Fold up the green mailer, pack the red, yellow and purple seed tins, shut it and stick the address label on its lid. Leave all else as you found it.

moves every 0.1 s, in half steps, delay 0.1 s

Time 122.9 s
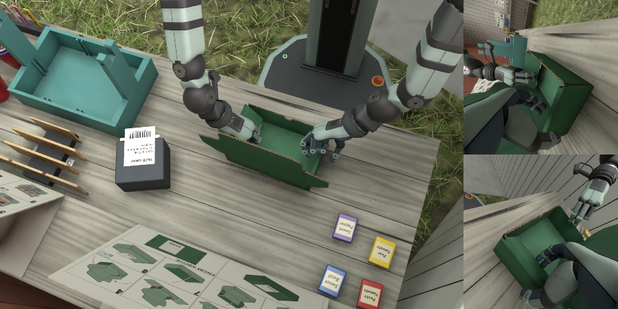C568 R478764367487599506593514465051t512508603i520571605m505572604r491534553e455664423 L526757349484588455594499466042t512488604i520434605m505434605r492466554e580652380

R499434518494506485500m500495501 L514464512520492499500
R499436522494514485500i500498500m500497501 L515466510516494498500r500500501
R500460516m500495501 L509478507510496499500
R499486508t500508500i499496500m500497500
Rt501519497i499491499m499492498r500500498
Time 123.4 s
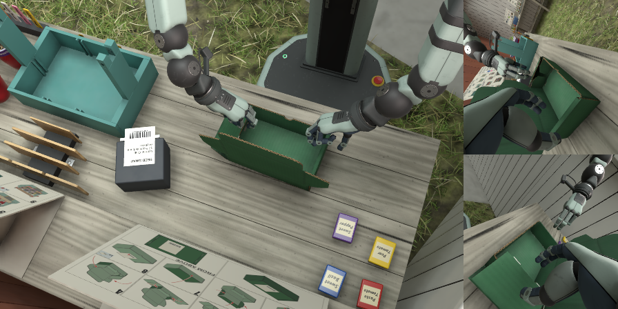C568 R478748371500600499591500459046t513511605i520568605m506571605r491534555e448655434 L529747353488594469596503471044t512489605i520433605m505432605r492466555e584645385

Rt500499500i500501500m500498500r501500500
hold
Rr500500501
Ri500502500
L504500503
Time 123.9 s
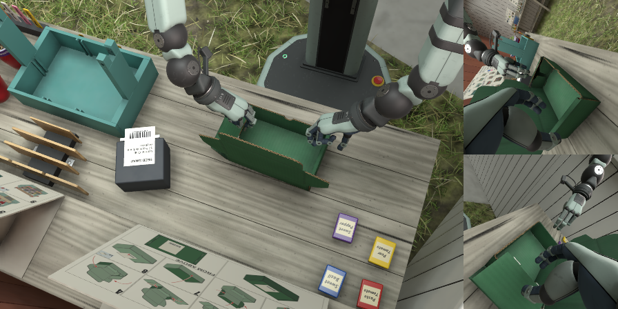C568 R478748371500600500591500459042t513513605i520567605m505567605r492534555e448655434 L529748352488595470596503471044t512489605i520433605m505432605r492466556e584645385

hold
hold
hold
R491498505495508493500t500497500i500503500m500503500 L492506497507508491500t500496500i500503500m500503500
R480496509492514487500t500494500i500506500m500506500 L483514491513518482500t500493500i500507500m500507500
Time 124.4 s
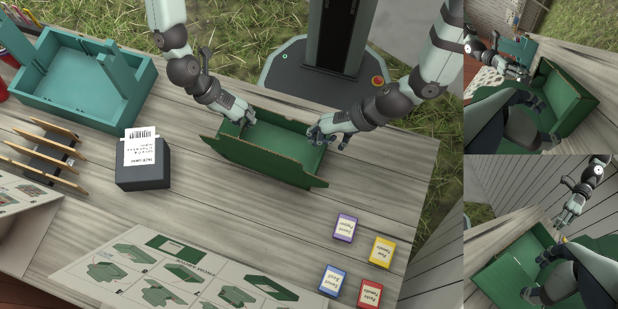C568 R478748371500600500591500459044t513511605i520568605m506567605r491534555e448655434 L530748352488595470596503471044t512489605i520433605m505432605r492466556e585645385

R472496512490514484500m500506500 L477522489516522476500t500490500i500510500m500510500
R470500510488514484500 L477528489516520476500t500495500i500505500m500505500
R473510508488516484500 L483536491515520478500t500496500i500504500m500504500
R476522509488516484500 L491542495515520480500t500497499i500501500m500501500
R483528508490514484500 L496542497513516484500t501490498i499505499m500505499r500500498
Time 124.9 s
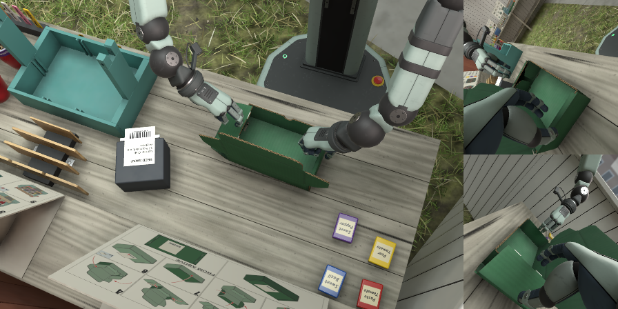C568 R470749373514598488583482447055t512505605i520573605m506574605r491534555e438660442 L525756350505599486587488452027t512480605i520441605m505441605r492466556e574654381

R487532504490514484500 L498540500510512487500t500498500i500502500m500502500r500499500
R493530503488514484500 L500536502505508493500t501494499i500503500m500503500
R497530504488516484500 L502534502t501489497i500505499m500505499r500499498
R502526502488516484500 L502530502500500500500t500503500i500499500m500500501r500500501
R504522503490514484500 L502524502t499506501r500501501
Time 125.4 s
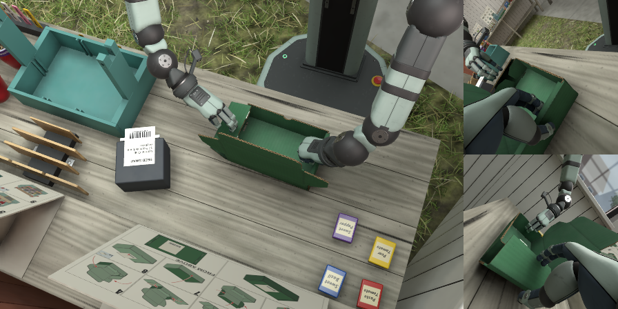C568 R468757373525594477572466440056t512505605i520574605m506574605r491534555e430672446 L524766349512599491582485444015t513473603i520446605m505445605r492466555e568666377

R502514502493508491500 L502514502t499509502m500497501r500500502
L504508501r500501502
Lt500501501
hold
Lt500499500r500500499
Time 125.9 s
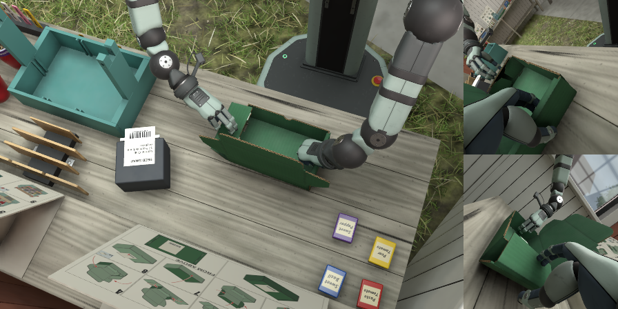C568 R468760373531591470565457437056t512505605i520574605m506574605r491534555e427678448 L524769349512599491582485444023t512479605i520443605m505444605r492467556e567669376

hold
R504498501 Lr500500499
L504498501
R504498501
hold
hold
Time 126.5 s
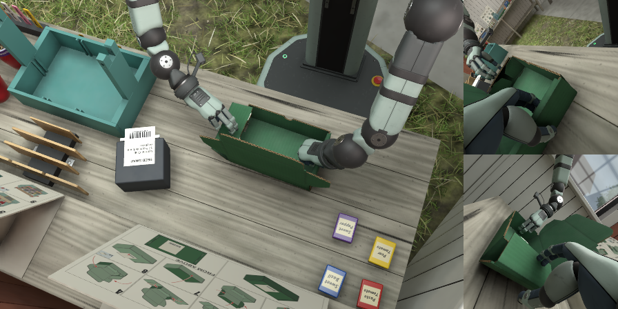C568 R469760373530591470565458437056t512505605i520574605m506574605r491534555e427678448 L524769349512599491582485444022t513478605i520443605m505444605r492466555e568669376

Lt500498500m500502500
Lt500494500i500504501m500505500
L502500500m500505500
Lt500495500i500504500m500505500
Lt500500499i500506500m500505500
Li500507500m500505500
Li500506500m500505500
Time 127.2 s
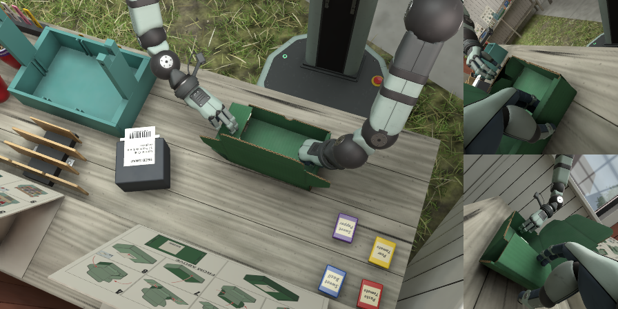C568 R469760373530591470565458437056t512505605i520574605m506574605r491534555e428678448 L524769349512599491582485444013t513474605i520447606m505449605r492466555e568669376

Li500507500m500506500
Li500503499m500504500
Lt501487497i499507497m500505497r500500499
Lt503475491i497512494m499509494r500500498
Lt504467484i496515491m499512491r500500497
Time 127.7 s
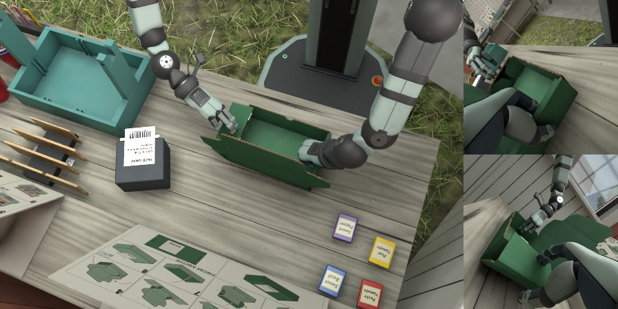C568 R468760373530591470565458437056t512505605i520574605m506574605r491534555e427678448 L524769349512599491582485444007t513476604i520455606m505457605r492467555e568669376

hold
Lt503468484i495517492m499512493r500500498
R506498501500498500500 Lr500500498
R521498495498488500500 L502500502r500500498
R538500489498478498500 L502502502r500500498
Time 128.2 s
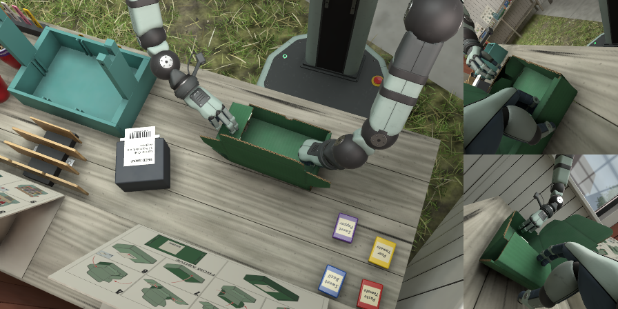C568 R469760373531591471565457438056t512505605i520574605m506574605r491534555e428678448 L524769349512599491582485445004t514473604i522455605m505458604r492466553e568669376

R542500488498474498500
R540500492500472500500 L502502500
R533498495501472504500 Li494516492r500500498
R527500496503474507500
R517500496503484505500
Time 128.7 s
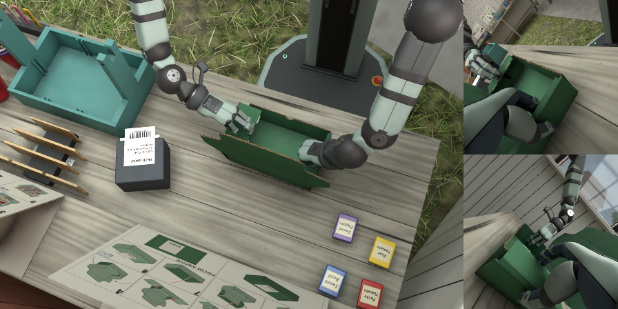C568 R478760370537590478578457455057t512504604i520574605m506574605r491534555e433680439 L524769349512599491582485444004t514474604i521456605m506458604r492465551e567669376

Lm498511494r500500498
Rt501502500
hold
Rt500501500i500498500m500498500 Lr500499498
R502504502504496511500i500495500m500495500
R504510503509492520500
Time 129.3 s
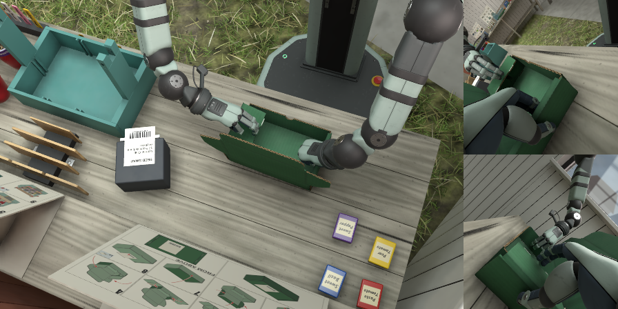C568 R480760370536592482582460460057t513504604i520574605m506573605r491534555e435680436 L524769349513599491582485444004t514473604i521456605m505458604r492464549e567669376

R506510501511494524500t500502500i501500500m500499500e526474477
R506506499511498524500t501515500i500496500m500495499r500500499e525472481
R504504501508500515500t501514500m500496499r500500498
R502504502503502507500t500510500
Rt500506500m500495500r500500498
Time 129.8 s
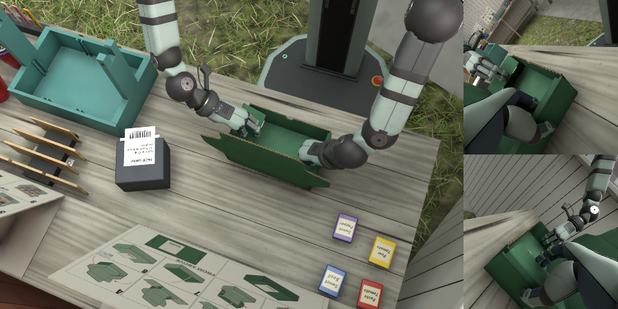C568 R481763370520598491589478461048t513509605i520569605m506571605r491534555e440673432 L524769349512599491582485444004t514473604i521456605m505458604r492464548e567669376

hold
R502502500502500502500
R506508501506498515500t501505499
R510514499512498528500
R510518501515498535500t501506499i500496499m500494499 Lt501467483m499510494r500500499
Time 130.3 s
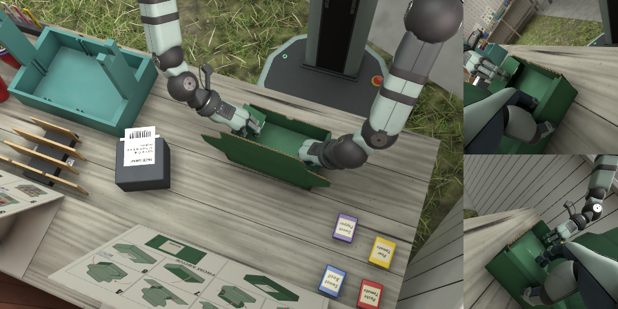C568 R481763370515599493590483460046t512511605i520568605m506570605r491534553e442671430 L524769349512599491582485444004t514473604i521456605m505458604r492464548e568669376

R508520501515500535500t500507499i500496499m500494499
R504518501515500535500t500508499i500495499m500495499
R502518500515500535500t500509499i500495500m500495499
R500516500515500535500t501509499i500495500m500495499r500501499
R500512502514500530500t501510499i500495500m500495500
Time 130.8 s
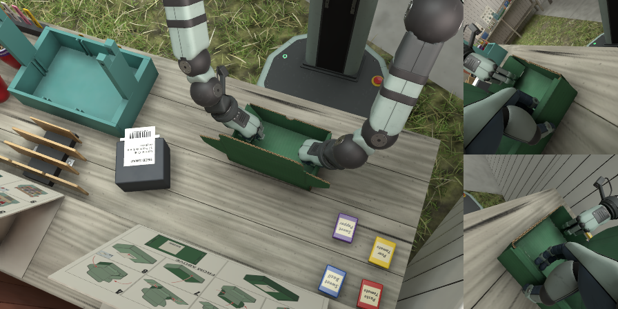C568 R481768370483598507590518461032t513517604i520562604m506562604r491534553e458664421 L524769349512599491582485444004t513473604i521456605m503458604r491463547e567669376

R502506502507500519500t501510499i499495500m499495500
R502502500t500510498i499494499m499495499r500500499
Rt500511498i499494499m500494499
Rt501513497i500494499m500494499r500500498
Ri500495499
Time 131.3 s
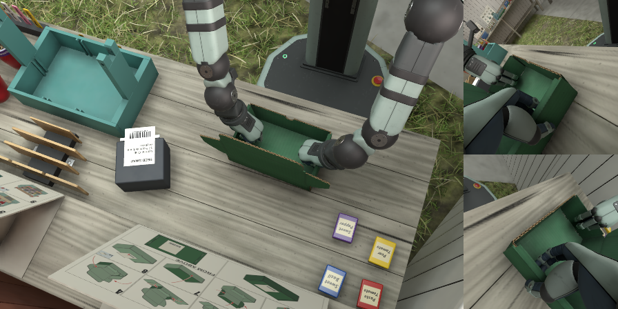C568 R480770371468594513586534462019t513523603i519556604m505555603r491535551e467662418 L525769349513599491582485445004t513473604i521456605m502458604r491463547e567669376

Rt500508498i500498500m500499500r500500498 Li495517491
Rt499504500i500501501m500501501r500501498
Rt499505499
Rt500515495i500495498m500496498
Rt501520493i499493497m500494497
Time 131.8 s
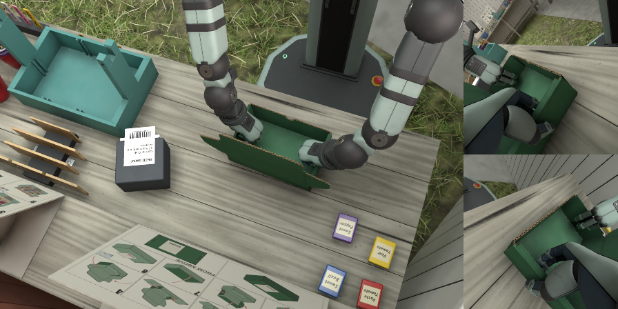C568 R480770371468594513586534462017t513524604i519554605m505553604r491535548e467662418 L525769349513599491582485445004t513473604i520456605m502458604r491463547e567669376

Rt502522492i499490497m500491497
Rt502521492
Rt502521492m500495499
Rt502522491i499494498m499495498
R506498499499498496500t502524490i499493498m499493498
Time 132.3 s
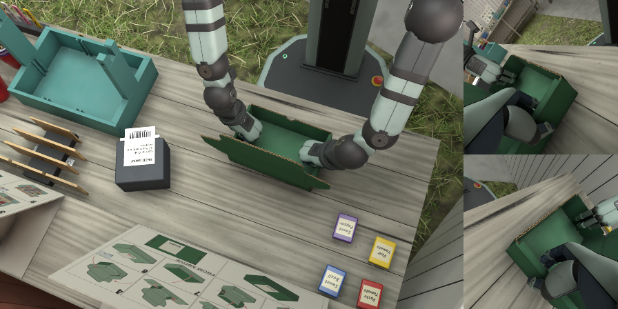C568 R479770371468594514586535462006t513529603i519547603m505547602r491536548e466662418 L525769349513599491582485445004t512473604i520456605m503459604r491463547e568669376

R497494504494498485500t502525489i499492498m499492497
R487490508488500472500t503526488i499492497
R483490508485502465500t503527487i499491496m500492496r500500499 Lt501467483i496517491
R485492508483502463500t503529485r500499499
R487492506483502463500t503532484i499494497r500499499
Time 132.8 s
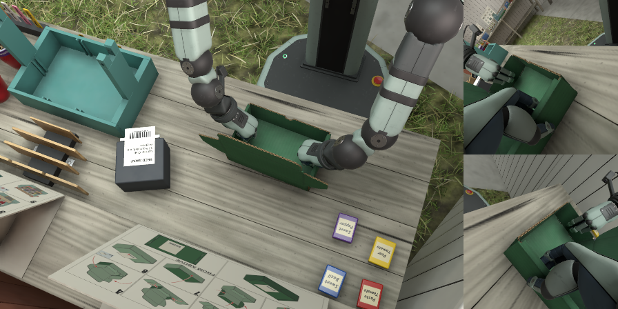C568 R479769372484598507591518462004t513527604i518545603m504544602r491538550e457664422 L524769349512599491582485444004t512473604i520455605m502458604r491463547e567669376

R487494504483504463500t503532484i499496498m500497498r500499499
R487496504485506463500r500499499
R485498504489506468500r500498499
R486500502493506479500
Li497519491m502512494
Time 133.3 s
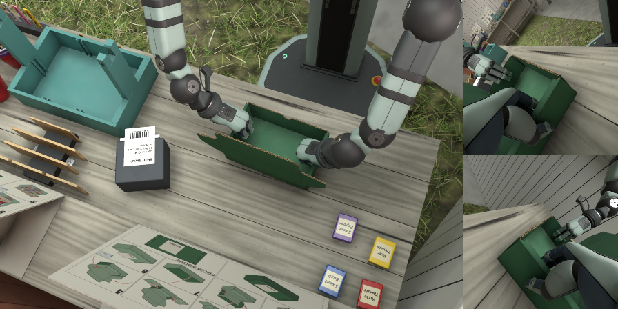C568 R478767372511599495592488463007t512523605i518544602m505543602r490542554e444672429 L523769350512599491581485444004t511472604i519455605m502458604r491463547e567669376

Rt503536482
hold
Rt503535483
R492504503501506496500t503534485i500496499m500497499 Lt502469484i497520490m500511494
R496506501501506506500t502532485i500497499m500498499
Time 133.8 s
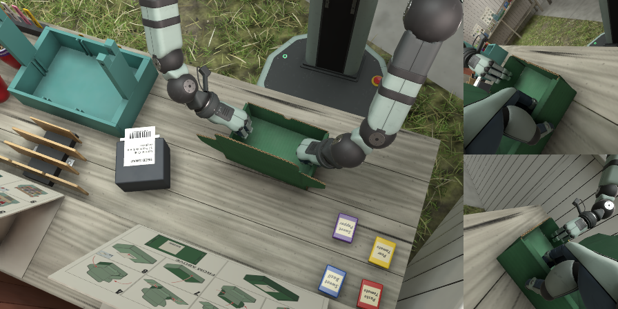C568 R478767372513599494592486463008t512524605i518544602m505544602r490542555e443673429 L523769349512599491581485444004t511472604i518454606m504457605r491463547e567669376

R500506498503506519500t502531486i500498499m500499499 Lm499510495
R503510496500508528500t501529487 L512506500m497508496
R502512498495508532500t501528488i500499500m499500500
R502512500490506527500i500500501m500500501e524480491 Lm500512493
R502512502483504522500e513490496 Lm499510494
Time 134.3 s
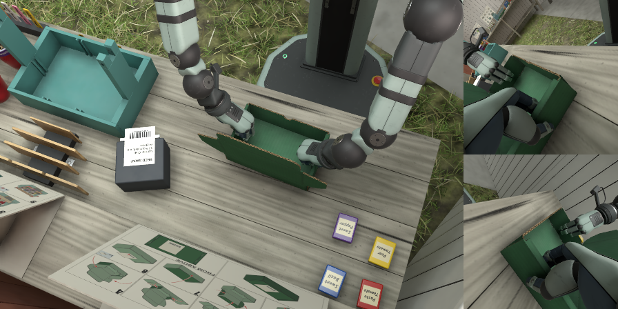C568 R478769371487599492591509460004t514527604i519544603m505544602r490541553e451665425 L524769349512599491582485444004t511472604i519455606m506456606r491463547e567669376

R502510502478504515500t498524489i500498499m500499500
R500510502474502510500
R500512500473500506500t497523490m500498499
R498512498471500506500 Lm500511494
R498514498469500506500
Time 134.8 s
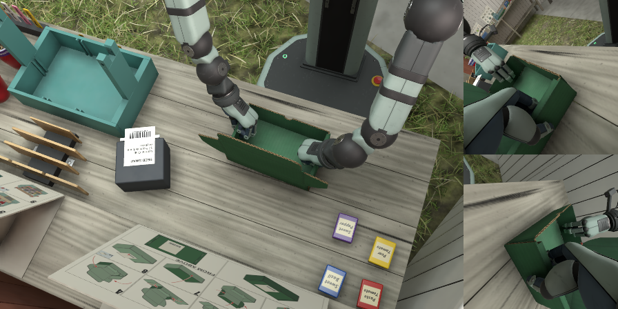C568 R478769371474593472590512457004t515528603i519545603m505545603r490540553e453661425 L524769349512599491582485444004t511472604i519455606m504457605r491463546e567669376

R498516498467498505500i500498499
R496520497465498505500i500499500 Lt502468484m498509496
R496522497465498507500t501523490i499495498m500496497
R496524499466500509500
R496524499471500508500t501523491
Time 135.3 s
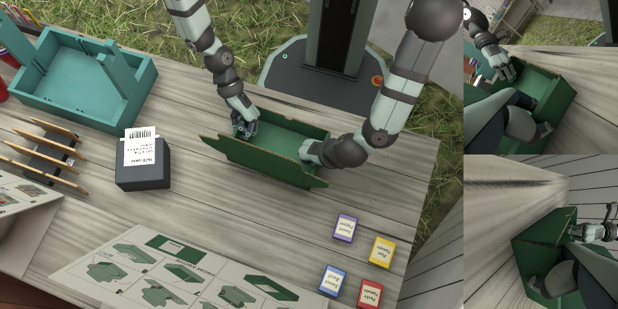C568 R478770370468578446590507457004t514527604i519544603m505544602r490541553e449666426 L524769349512599491582485445004t512472604i519455606m507456606r491463547e567669376

R496522499479500505500m499497499
R494524499488500502500
hold
Lt503468484m497510495
hold
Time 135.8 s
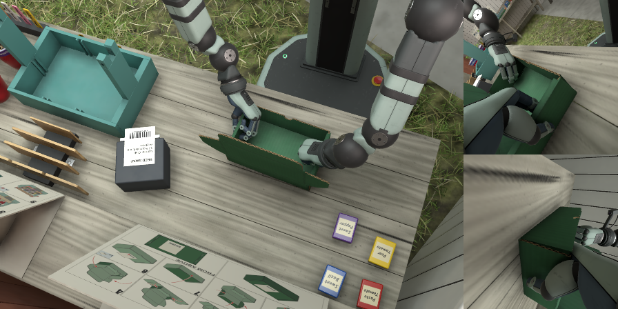C568 R478771370464569438589506456004t513527604i519543602m504543601r490541553e447672425 L524769349512599491582485445004t512472604i519455606m507456606r491463547e567670376

hold
R496516499t501512496i500498499m500499499r500499499 Lt501483494i498510496m501505497
R498512500t501500500i500499500m500499500r500500501 L502502500t501500500i500501500m502500500
R498508500t500499500i500501500m500501500r500499500 L502500500t500501500i500499500m502499500
R500502502r501500500 L502498500m501499500
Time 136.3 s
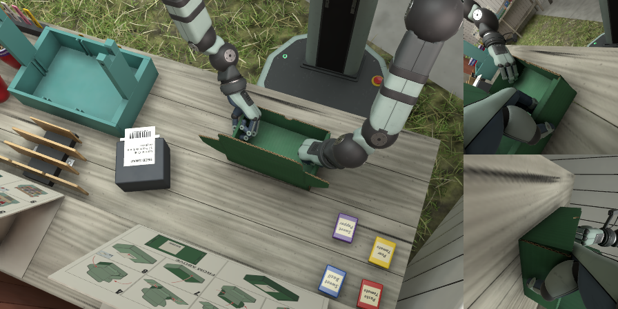C568 R478771370465570438590506456006t512525604i519544602m504544601r490541553e447672425 L524769349512599491582485444006t512474604i519454606m505456606r491463547e567669376

R500498502t500500499i500502500m500502500r500500499 Lt500500499i500499500m501499500
R502494502t500500499i500502500m500502500r500499500 L502496502500498500500i500499500m500498500
R502488502503500496500t500496500i500506501m500507501 L502494502502490498500t500504499i500495499m500494499
R500478500509500491500t500492501i501514502m500515503r500496502 L502490500504480499500t500507500i500487500m500487499r500501504
R500462500520498487500t500488501i501520502m501518503r501496500 L502490500504476499500t500511500i500485498m500483498r500502505
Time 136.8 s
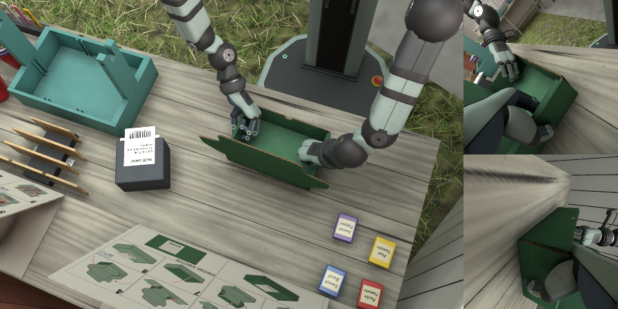C568 R478770370467572439590505457014t512522603i519549603m504549602r490540553e447671426 L524768349513599493584485449013t512476603i519450606m506451605r491464547e568668376

R500448498529496484500t500485500i500524500m501516502r501494503 L504488501504478499500t500510501i500483497m499481498r500502504
R498438500533498483500t500491500i500519499m501509501r501495501 L504476503501486508500t500510501i500485497m498482498r500501505
R499436504531500482500t500497500i500513499r501497501e505444533 L504460503498496516500t500507501i500487497m498485498r500501504
R499444510525502483500t500502501i500500501m500502501 L505446505500500516500i500497501
R496458514518504486500t500502500i500493501 L507438505502498512500t500501500i501503502m500498500
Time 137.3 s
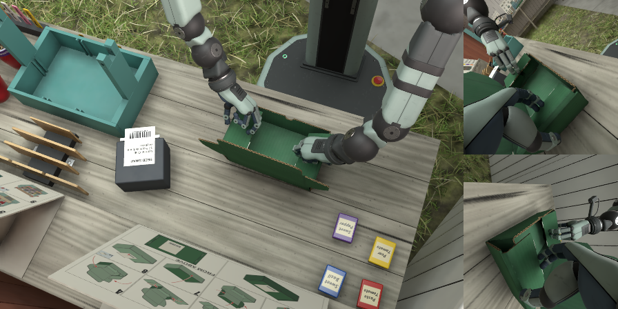C568 R478756370480589459591502458051t512509604i520578604m505567605r492534556e449654433 L525761349507600496591492460052t512490605i519426603m504425603r492466554e573663377

R496464516514506488500i500490501 L515434508504492511500t501498500i501506503m501506503
R494468513512508488500 L523436511505488509500m501509503
R497480510 L517460509503490507500
R499492504502502498500
hold
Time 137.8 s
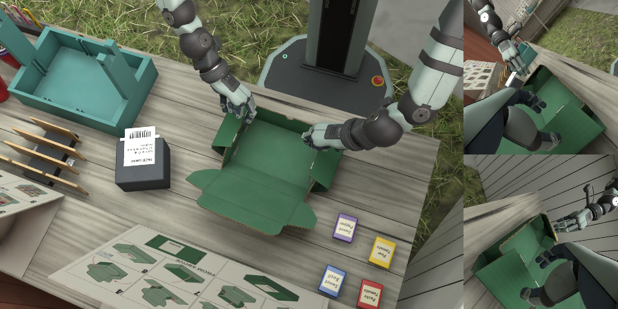C568 R477748374487594470589498454045t512511604i520568605m505568606r492534556e448648440 L528748351499600499594500466045t513489605i520432606m505430605r492466555e582652380

L500500500m500501500
R502500502
hold
hold
hold
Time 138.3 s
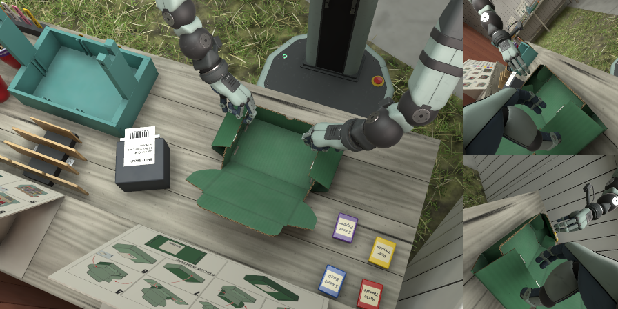C568 R477748374487595470589498454044t512511604i520568605m505568606r492534556e448648440 L528748351499600500594501467044t513489605i520432606m505432605r492466555e583652380

R502500502
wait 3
L509496495510488499500t500497500i500503500m500504500
L518494486520476501500i500502500m500502500
L527494484526472502500t500485498i499507499m500507499r500500499
L529494482526472502500t500498500i500503500m500502500r500500501
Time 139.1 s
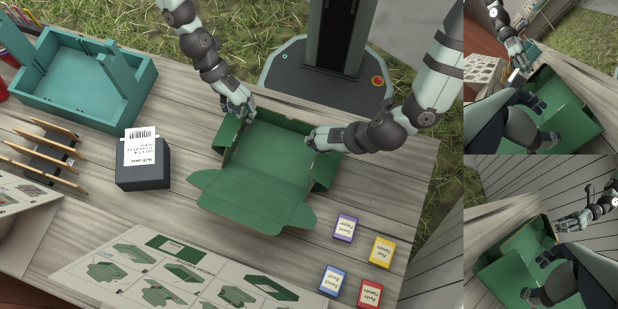C568 R477748374487595470589498454044t512511604i520568605m505568606r492534556e448648440 L529747350499600505596502472042t513488605i520433606m505434605r492466555e586654379

L531492480524472502500t500491498i499506499m500506499r500500499
R502498500 L533490479524470502500t500505500i500499500m500499500r500500501
R517498492507500495500 L533490479524470502500
R535496483513500492500 L532492474524472502500
R550496475515500492500 L531494468524472502500
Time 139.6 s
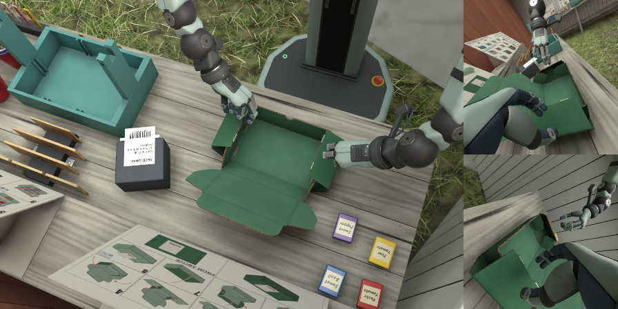C568 R478748373488595472589497454044t512511604i520568605m505568606r492533556e449649439 L537745345492595529600507504032t513482604i520437605m505438605r492466555e598660376

R557498470515502492500 L527496466526472502500
R563502469516502490500 L518496462524472502500
R562508467516502490500 L508498461524472502500
R553526471515502492500 L500500460524470502500
R542546478513502492500 L494504461524470502500
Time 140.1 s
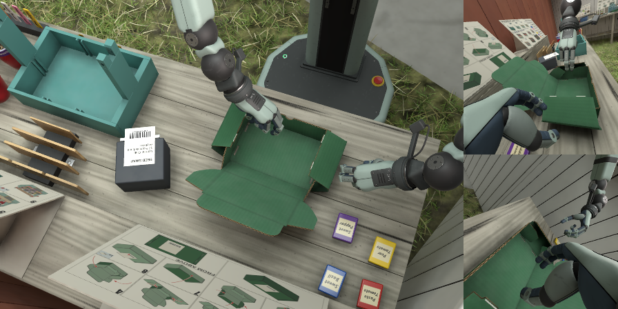C568 R494749365496599487588497452044t512511604i520568605m505568606r492533556e457652429 L543744335481586547595504531035t513484604i520436605m505437605r492466556e606670373

R528560486514500490500 L489506462524472502500
R515564492511500492500 L485506463524472502500
R505564497 L483504465524470502500
R502560500 L483504467524470502500
R499550504500500500500 L482506469524472502500
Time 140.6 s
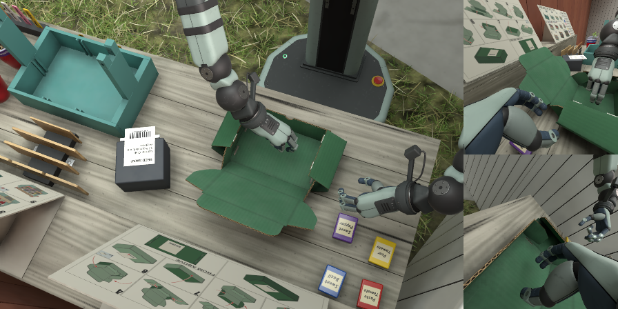C568 R502763361503600498587497451044t512511604i520568605m505568606r492533556e460667418 L540745325466574558584496554035t513484604i520436605m505437605r492466556e605682370

R499542504 L480508469524472502500
R500534502 L480508469524472502500
R500524502 L480508469524470502500
R497524506t499502501 L478510470522470501500
L476514470524472502500
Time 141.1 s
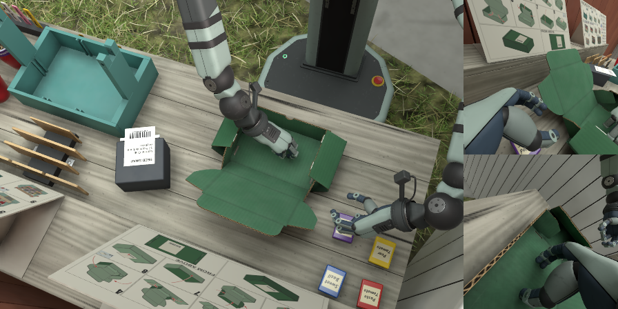C568 R502773360502600498587497451047t513508604i520568605m505568606r492533556e462675416 L534746315447558562565480573035t513484604i520436605m505437605r492466556e599693369

Rt499504501 L474516474524472502500
L475516480524470502500
Rt499505501 L477516493524470502500
L477518503522474501500
Rt498505501 L480516509516480500500
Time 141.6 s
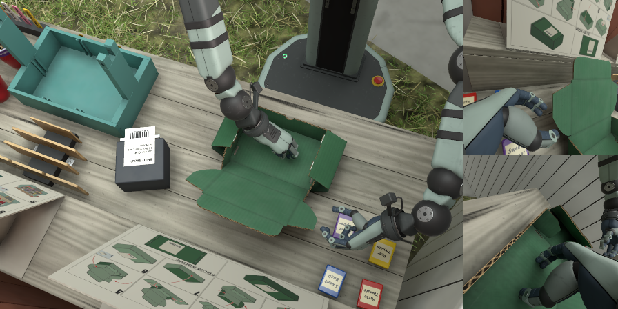C568 R502773360501600499587498451046t514509604i520568605m505568606r492534556e462674415 L527750309430543557544463582035t513484604i520436605m505437605r492466556e594700369

L480516513510488499500
Rt498505500 L473516518
Rt498506500 L464518523
L460518526
Rt497506500 L462518527
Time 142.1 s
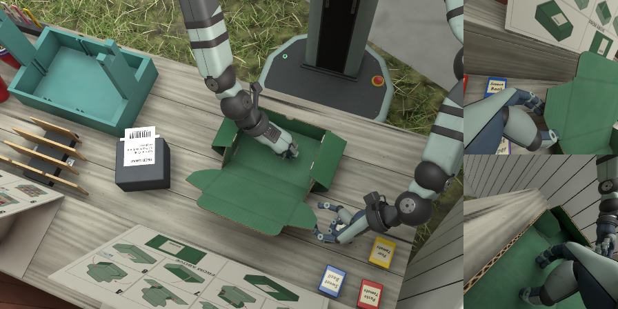C568 R502773360501600499587499451046t514510605i520568605m505568606r492533556e462674415 L520755313424538553536456582035t513484604i520436605m505437605r492466556e595699369

Rt497506500 L466516525
L471514520
Rt497506500 L482508512
hold
Rt497507500
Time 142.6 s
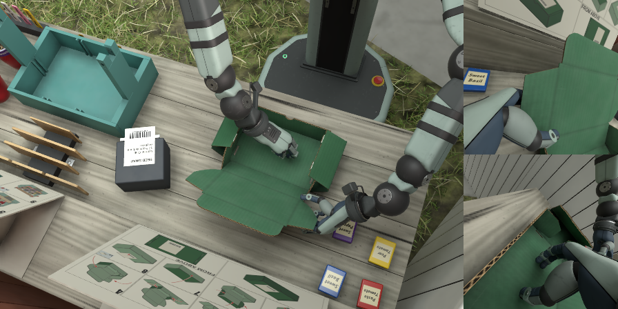C568 R502773360501600499587499451045t513510605i520568605m505568606r492533556e462674415 L512759318424538553536456582035t513484604i520436605m505437605r492466556e593700369

hold
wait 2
L498502498
Rt496507499 L496502497
hold
hold
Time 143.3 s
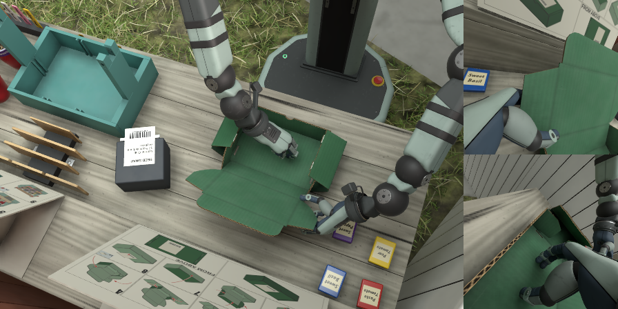C568 R502773360501600499587499451045t513510605i520568605m505568606r492533556e462674416 L512759318424538553536456582035t513484604i520436605m505437605r492466556e593700369

hold
Rt496508500 L500500502t500497500i500503500m500503500
L497502504500500502500t500496500i500505500m500504500
L495502505498502502500m500504500
L497500508t500496500i500505500m500504500
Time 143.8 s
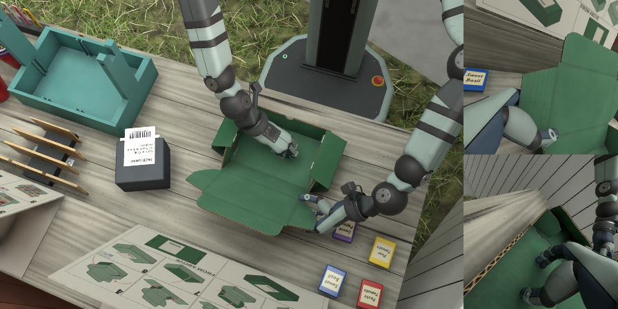C568 R502773361501600499587498451045t513510604i520568605m505568605r492533556e462674416 L512759319424537553537457582030t513482604i520440605m505440605r492466556e593700369

R497524504499500496500 L501494510493500503500i500504500m500504500
L504488515487500504500t500497500i500504500m500504500
L507484519485500506500t500497500i500505500m500504500
L509482522482500510500i500505500m500504500
L509484524480500509500t499497500i500505500m500504500
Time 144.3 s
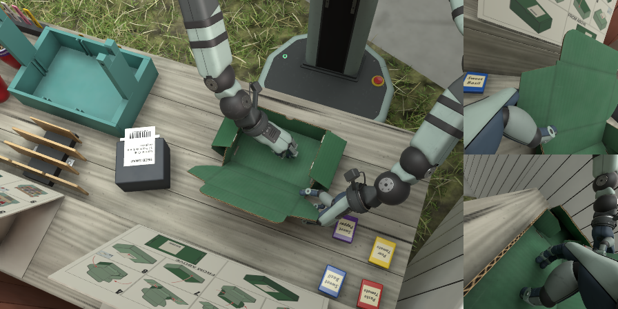C568 R502773360501600499587498451045t513510604i520568605m505568605r492533556e462674416 L513757322423540550538467586020t513478604i520446605m505445605r492466556e599697369

Rt496509500 L508486525481500507500t499497500i500501500m500504500
L510488528481500507500t500497501i500499500m500504501e539496508
Rt495509500 L510490528480500509500t500497501m500504501
L508494525482502510500t500496500m500505500
L509496524483502508500t500494500m500500499
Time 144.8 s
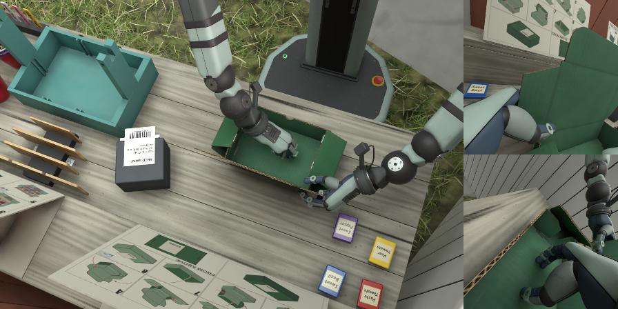C568 R502773360501600499587498451045t513511604i520568605m505568606r492533556e462674416 L516753329419541542540485590013t513474605i520447606m505450606r492466556e610695371

L509498524483500506500t500494500
L507500521485500506500t500495500
Rt495509500 L504502515489500504500t500495500
L501506508493500503500t500497499i500502499m500503499
L499508504t501489495i499507498m500507497r500500498
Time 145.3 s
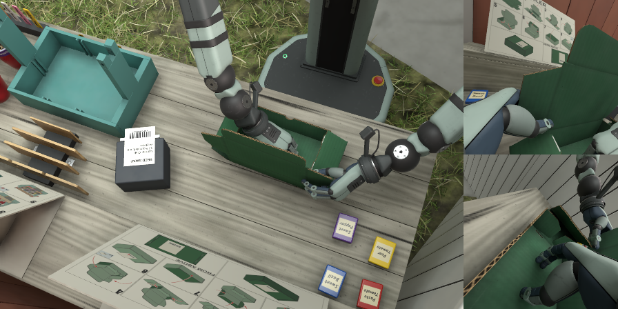C568 R502773360501600499587498451045t513511605i520568605m505568606r492533556e462674416 L518753334417542536540501591006t513466605i520446606m505448606r492466556e615696373

L500510502t502483491i499510496m499511495
Rt495509499 Lt502482491i498510497m499511495r500500497
Rt495509499 Lt501485493
Lt501486493r500500498
Lr500500498
Rt495507499i500501500m500501500 Li499509497r500500498
R499524504t495503499i500505500m500505499 L500508500500500500500
